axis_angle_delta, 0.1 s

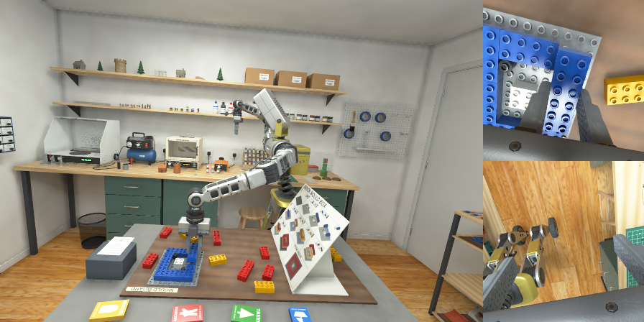R 297 -358 1283, 0 0 -100, 0 -100 0, 110. L 467 540 883, 0 0 -100, -100 3 0, 30. Base. Camera 373 1304 1379, -8 -98 -18, -100 7 7

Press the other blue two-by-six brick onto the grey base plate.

left position: -0.2 -0.2 -0.6; rotation: 0.03 0.25 0.97 0.1; gripper: 0.0
base: 0.0 0.0 0.0
